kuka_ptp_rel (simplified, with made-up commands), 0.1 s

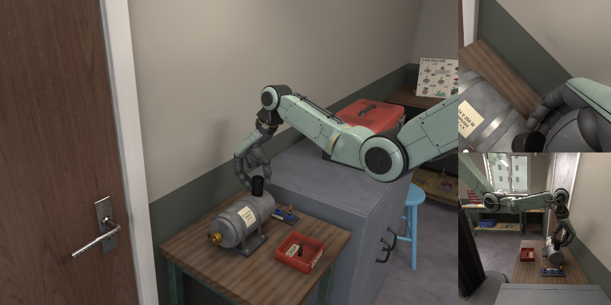R joints -5 37 67 6 -88 -23, 715 86 159, -30 -16 -94, 83 44 -34, 42, tips 19 25 149, 31 87 149, 8 86 150, -13 48 80. Torso joints 812. Camera -17 660 673, 77 -49 -41, -54 -84 1

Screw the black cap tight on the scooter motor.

PTP_REL {A1 0.16, A2 0.94, A3 -1.73, A4 2.00, A5 -0.78, A6 -8.70}
